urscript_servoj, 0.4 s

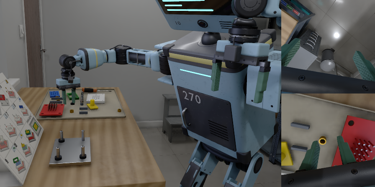R joints 101 88 -84 85 -89 85 -93, 396 -629 76, -1 1 -100, 100 0 -1, 37. L joints 10 128 43 122 -45 89 -129, 331 277 338, 0 0 -100, 0 100 0, 110. Torso joints 441. Base. Camera 898 630 491, -59 -76 -26, -80 60 5
servoj([1.7634, 1.5357, -1.4593, 1.4807, -1.5612, 1.4913, -1.6221]) # right
rq_move(170) # right
servoj([0.1818, 2.2330, 0.7470, 2.1361, -0.7874, 1.5606, -2.2544]) # left
rq_move(0) # left
set_torso([0.441])
set_base([0.000, 0.000, 0.0000])

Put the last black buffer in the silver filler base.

servoj([1.7154, 1.5942, -1.4402, 1.2448, -1.5236, 1.4677, -1.8606]) # right
